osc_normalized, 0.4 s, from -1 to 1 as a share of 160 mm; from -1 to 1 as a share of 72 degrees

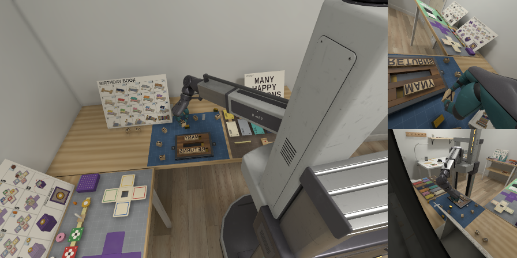R 523 409 88, -6 -4 -100, -51 86 0, 5, tips 15 31 122, 16 68 123, 7 33 70, -8 29 65, -17 31 57. Base. Camera -271 419 848, 69 -6 -72, -17 -98 -8

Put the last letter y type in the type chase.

[-0.446, 0.040, -0.091, 0.002, 0.003, 0.474, 1.00, 0.000, 0.000, 0.000, 0.000, 0.000, 0.000, 0.000, 0.000, 0.000, 0.000, 0.000, 0.000, 0.000, 0.000, 0.000, 0.000, 0.000, 0.000]
